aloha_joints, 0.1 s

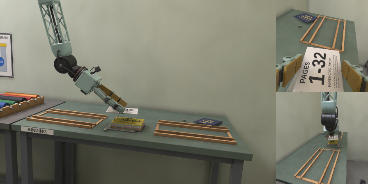R joints 42 47 119 36 -43 -10, 613 -707 107, 27 -77 -57, -95 -32 0, 104. Torso joints 164. Base. Camera -379 -1149 369, 93 34 -17, 35 -94 5
[0.735, 0.814, 2.075, 0.623, -0.745, -0.174, 0.59, 0.164, 0.000, 0.000, 0.000]

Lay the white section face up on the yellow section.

[0.701, 0.855, 1.984, 0.850, -0.756, -0.273, 0.53, 0.164, 0.000, 0.000, 0.000]
